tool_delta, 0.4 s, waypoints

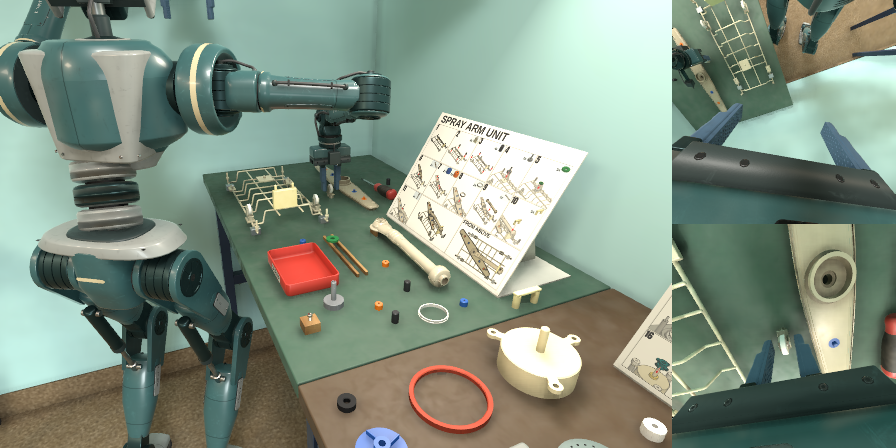R -17 432 1206, 0 100 0, 94 0 35, 29. L -386 -27 1253, -2 100 0, -99 -2 16, 110. Base. Camera 466, 0 42 91, 100 0 0

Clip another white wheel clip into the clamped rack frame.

R500500508500500500500 L500500500 B500500500
